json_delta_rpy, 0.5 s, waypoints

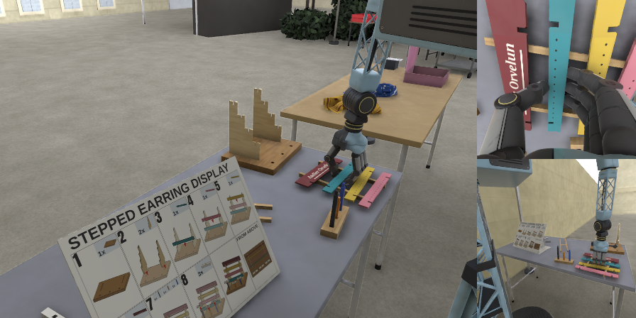R 615 -160 27, 6 3 -100, -87 -48 -7, 27, tips 0 -25 175, 30 25 178, 0 25 178, -30 25 178. Base. Camera -296 690 662, 81 -39 -44, -43 -90 1

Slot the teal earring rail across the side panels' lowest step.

{"arm": {"position": {"x": 9.7, "y": 4.0, "z": 39.7}, "rotation": {"roll": 4.4, "pitch": 0.5, "yaw": -6.0}, "grip": 0.08, "thumb": {"thumb_x": 0.0, "thumb_y": 20.5, "thumb_z": -7.9}, "index": {"index_x": 0.0, "index_y": -11.4, "index_z": -3.4}, "middle": {"middle_x": 0.0, "middle_y": -11.3, "middle_z": -3.7}, "ring": {"ring_x": 0.0, "ring_y": -12.3, "ring_z": -3.5}}, "base": {"forward": 0.1, "left": 0.0, "turn_left": 0.0}}
